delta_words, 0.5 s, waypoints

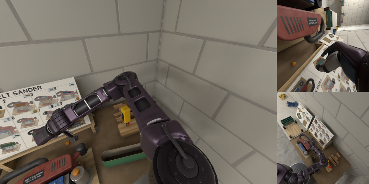R -398 454 259, -36 78 50, -77 5 -64, 19, tips 13 17 104, 13 62 105, 5 37 62, -8 34 55, -18 33 50. Base. Head -58 37. Camera 659, 0 60 80, 100 0 0

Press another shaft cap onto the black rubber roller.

R left 1 tipaway 0t500500500i500500500m500500500r500500500l500500499 B491443528
